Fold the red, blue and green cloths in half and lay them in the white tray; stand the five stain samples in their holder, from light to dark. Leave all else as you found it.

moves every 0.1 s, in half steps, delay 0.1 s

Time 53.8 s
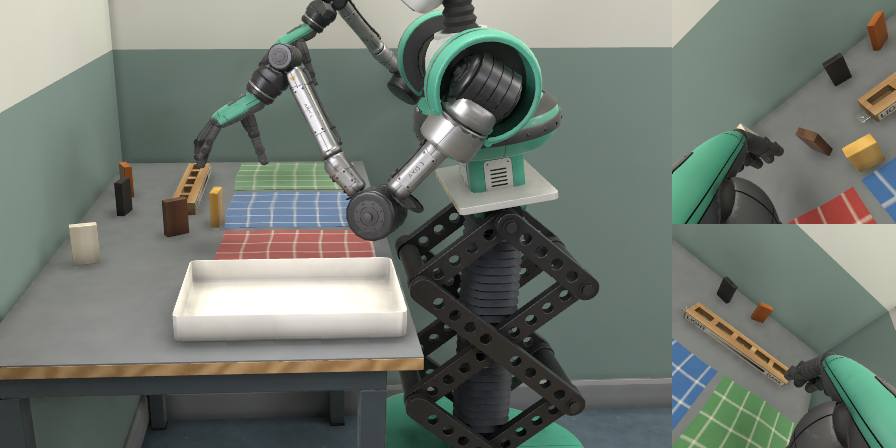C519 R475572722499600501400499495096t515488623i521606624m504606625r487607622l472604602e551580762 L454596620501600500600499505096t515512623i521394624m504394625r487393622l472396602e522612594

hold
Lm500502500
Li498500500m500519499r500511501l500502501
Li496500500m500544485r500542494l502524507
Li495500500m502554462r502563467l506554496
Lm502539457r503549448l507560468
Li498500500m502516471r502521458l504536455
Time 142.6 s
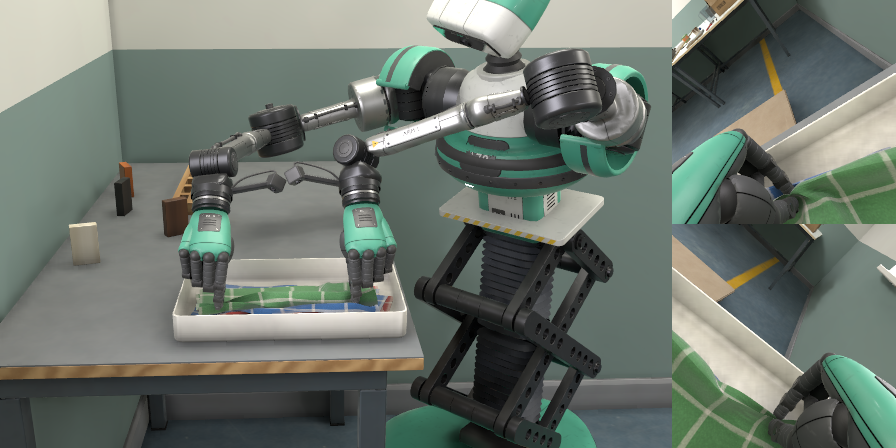C519 R456626529497599489504490401000t516539623i516555624m507544564r490543557l478542551e473585639 L511626531500600500486500599000t514461624i516446625m507455563r490457556l478458551e583546531

R502504492t499477501i498523501m499499510r500498508l501499506 L500504491t501523501i499476501m499501510r500502506l501502505
R501502489i499517500l500499504 L501502489l500501503
R501500485t500491500m500501503r500500504l500500502 L502500488t500509500m500500505r500500502l500500502
R501498485m500500502r500500502l500500502 L501498485m500500502r500500502
R502496483m500500501 L502496483r500500502l500500502
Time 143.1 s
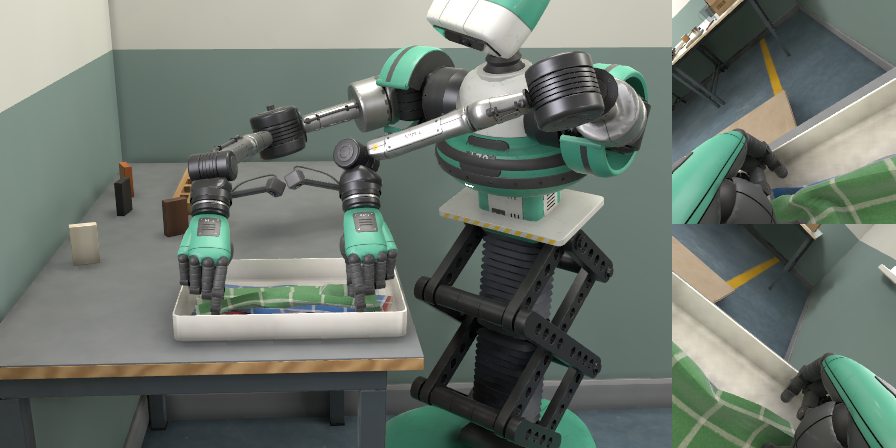C519 R456627526497599490504490401029t515516624i515577625m506544574r490540565l478540557e475585635 L511626528500600500486500599030t515484625i515422626m506456574r490459563l478460557e584547530

R501492485 L502492483r500500502
R502484488 L502486488
R502472492l501499501 L501472494r500501501
R499460497 L501460498r500501501l501501501
R498452504 L500452504
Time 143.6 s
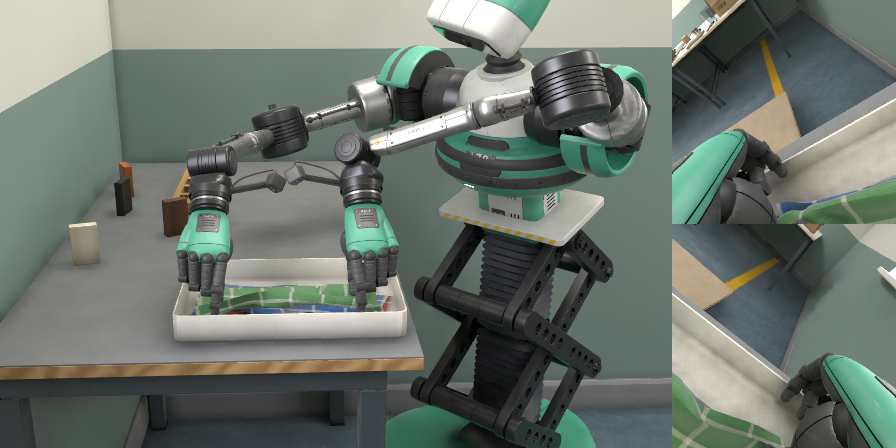C519 R456621523497599489505490401029t515516624i515577625m506543574r490541566l479539559e475583632 L511621525500600500486500599030t515484624i515422626m506456574r490460566l478460559e586545529

R502452510 L502452510500502500500
R505452521503506499500 L505452521500508500500
R508450531503514499500 L508450531500514500500
R514450546504524497500 L514450546501524498500
R517452554506532497500e480470552 L519452555501532498500
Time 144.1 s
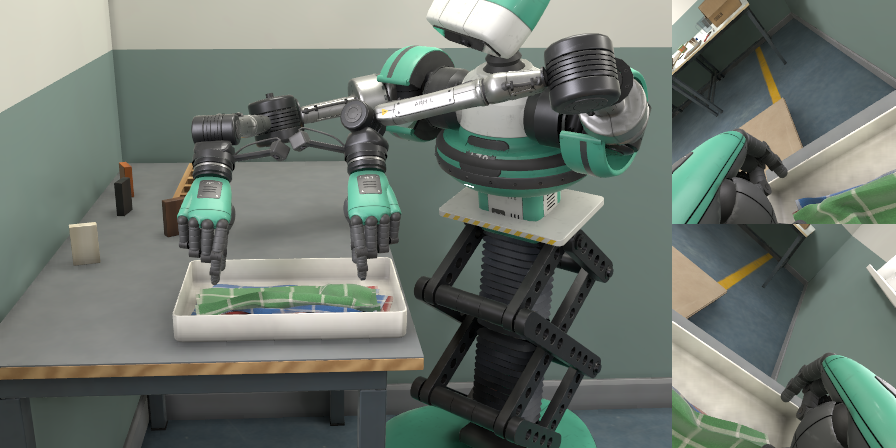C519 R458609529497600491495491401029t515516625i515577625m506543574r490540566l479539559e472578639 L513609531500600500496500600030t515484624i515422626m506456574r490460566l479461559e590539529

R517460549506530497500 L519460550500530500500e526472502
R513470536505522498500 L514472539500522500500e521476504
R509484518503512499500 L507484522500512500500
hold
R500500500501500498500
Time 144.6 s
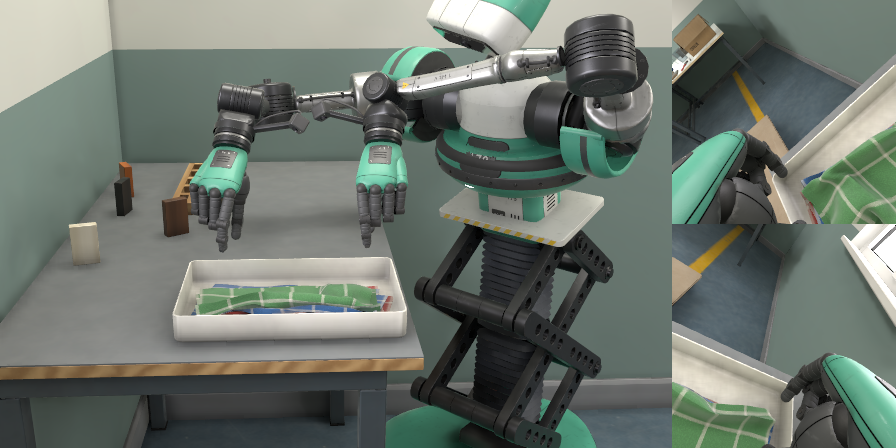C519 R461603537497600495479494402029t515516625i515577625m506543574r490540566l479539559e470574645 L516603540500600500513500599030t515484624i515422626m506456574r490460566l479461559e595534530

hold
hold
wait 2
Rt500499500i500502501m500500501
Rt500493501i502509502m500501512
Rt500484501i504517501m499509531
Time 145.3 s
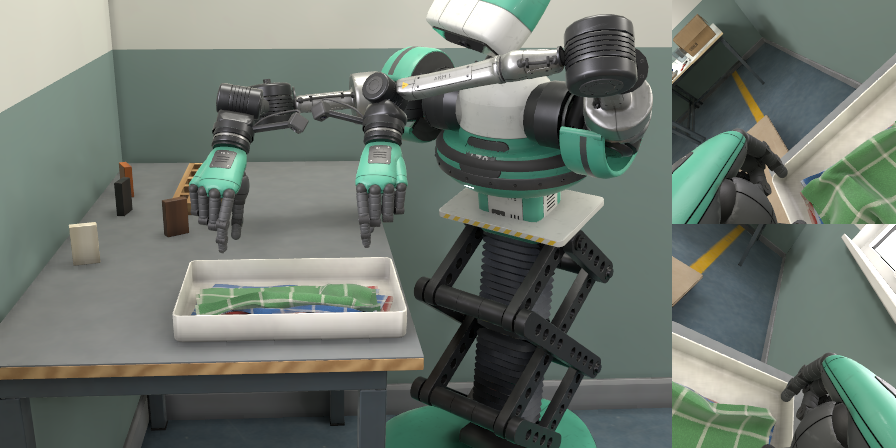C519 R460603537498600495479495402033t515514625i515581626m506543578r490540566l479539559e470574645 L516603539500600500513500599030t515484624i515422626m506456574r490460566l479461559e595534530

Rt500477499i507522499m499538546
Rt500480497i506516498m501559535
Ri504510498m501545516
Rm501527502
Ri501503499
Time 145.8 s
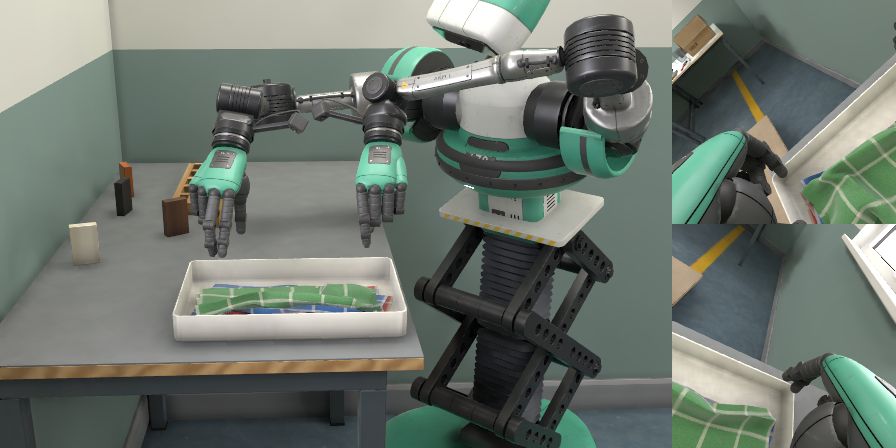C519 R460603537498600495479495402096t515489623i523605625m506601626r490540566l479539559e470574645 L516603539500600500513500599030t515484624i515422626m506456574r490460566l479461559e595534530

hold
hold
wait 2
R487500511501498503500t500511502i500495502m500495500 L518498491500504500500
R469502525500494504500t500517502i500489502m500490500 L540496480500508500500
R447504540501492507500t500516501i500489501m500489500 L568492465500514500500
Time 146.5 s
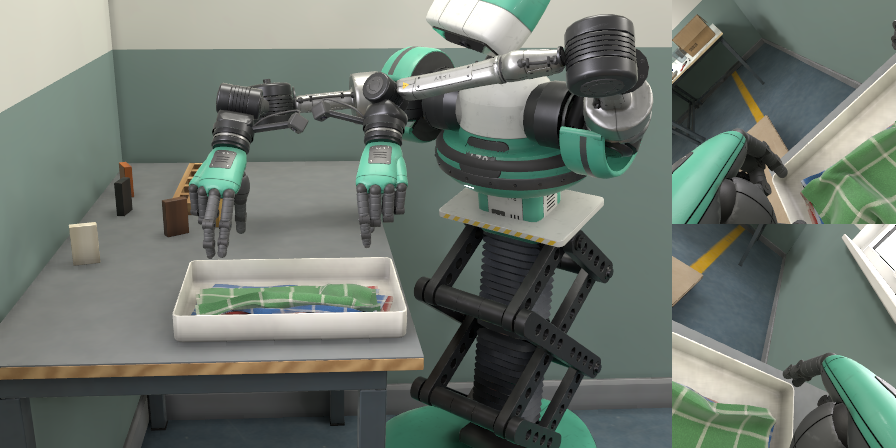C519 R458603539496600495481494402087t515498624i524600626m506601626r490540566l479539559e469574647 L519603538500600500515500599030t515484624i515422626m506456574r490460566l479461559e599534528

R435506552500490509500t500512500i500490499m500489499 L588492456500518500500e612502466
R428504557501486512500t500512500i500491499m500489500 L601492449501520498500e634510468
R427502559501482516500i500490500m500488500 L604490448501520498500e643520477
R423504561502480517500t500507500i500487500m500488500 L604490448501520498500e644536487
R419506564502480517500i500489500m500490500 L604492448500522500500e649554499
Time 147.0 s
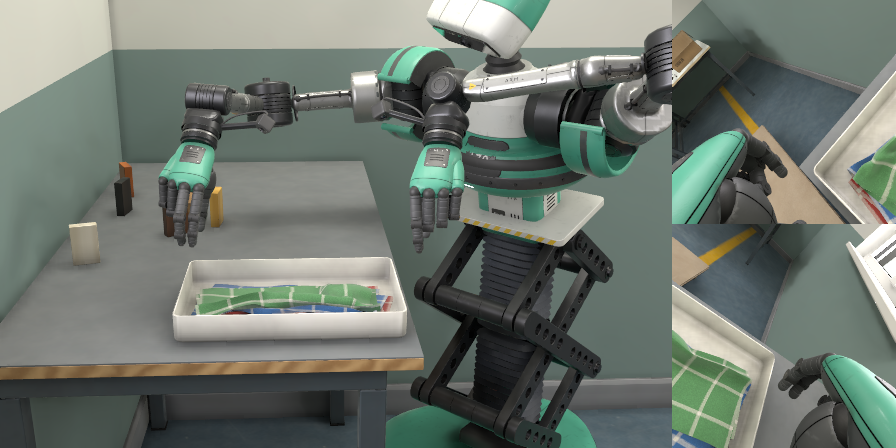C519 R441604552487599495493494400055t515514625i523584626m506584626r490540566l479539559e468575658 L541600526500600500530500595030t515484624i515422626m506456574r490460566l479461559e632539521

R418504563501480516500i500495500m500495500 L604492448500522500500e649568512
R419504564501480516500t500499500m500499500 L603490450500520500500
R418504566501480516500t500504500i500498500m500498500r500500499l500500499 L600490451501520498500
R416504567501480519500t500501500i500499500m500499500r500499500l500500501 L593492451501520498500
R417504565501480519500t500503500i500498500m500498500l500500501 L574494462501516498500
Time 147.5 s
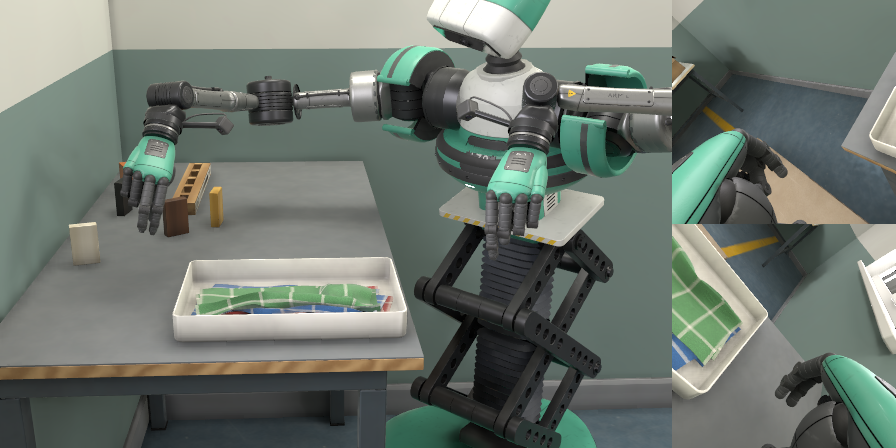C519 R420605568474596492511495401043t515518624i523576625m506576625r490540565l479539559e469576666 L566598513499600500547500588030t515484624i515422626m506456574r490460566l479461559e666560528

R418506563501480519500t501500500i501500500m501500500r500500501 L552496473500510500500
R420510562501482516500t501500500 L527498487
R424512560502484513500t500499500 L510500494498502499500
R428514555502488510500e498494487
R434516549502490510500i499500500m499500500
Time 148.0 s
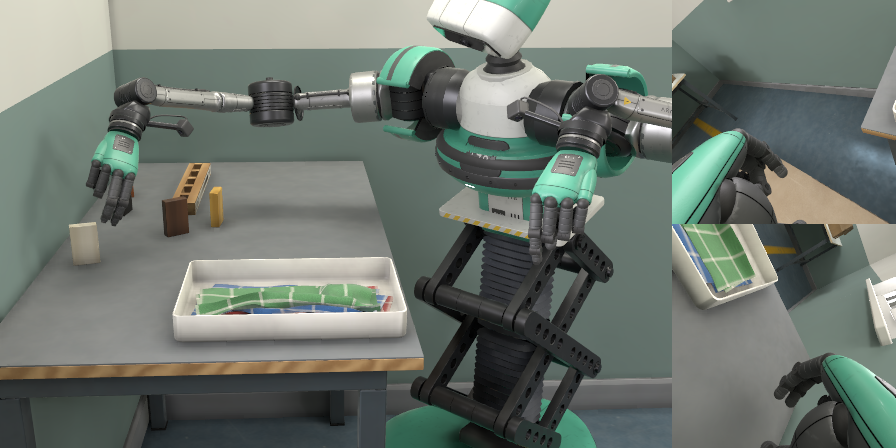C519 R399607584463592488527498404042t515518624i524575625m507575625r490540566l479539560e469576666 L576597508500600500553501585030t515484624i515422626m506456574r490460566l479461559e673567533

R447512542500492509500
R462508530500494504500
R480504517501496503500
hold
hold
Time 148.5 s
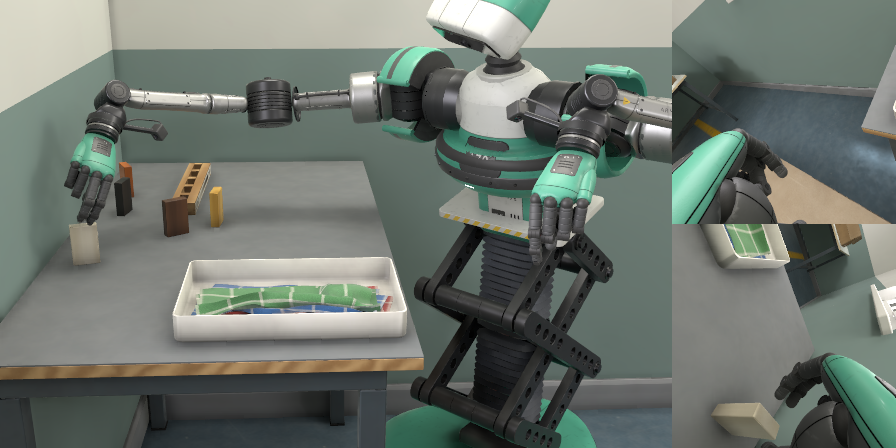C519 R389610592459590486532500405042t515518624i523575625m506575625r490540566l479539560e468576662 L576597508500600499553501585030t515484624i515422626m506456574r490460566l479461559e673567533

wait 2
R500500500
R496504495500502500500t500505500i500495500m500495500
R488512489
R487524486500502500500t500505500i500495500m500495500
R491534491t500505500i500495500m500495500
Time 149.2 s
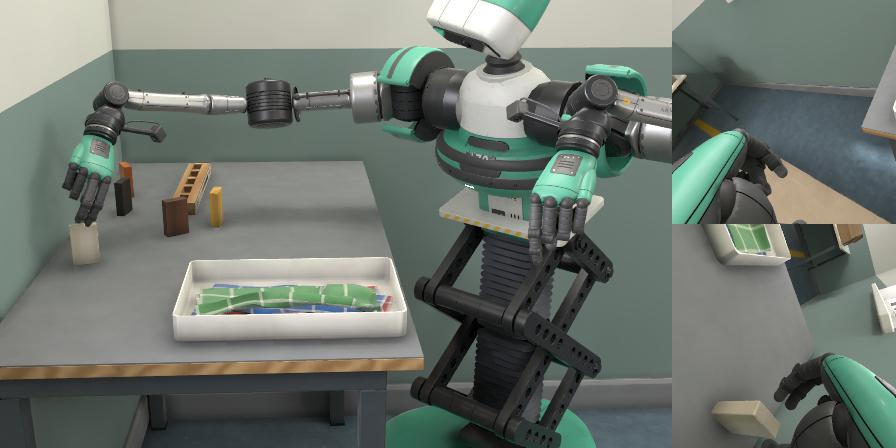C519 R387613590459590486531500405033t515522625i523570625m506570625r490540566l479539560e468576658 L576597508500600500553501585030t515484624i515422626m506456574r490460566l479461559e673567533

R496538498t500504500i500495500m500495500
R500534500t500504500i500495500m500495500 L501498503
R502526501t500505500i500495500m500495500
R502512501t500505500i500495500m500495500
Rt500505500i500494500m500495500
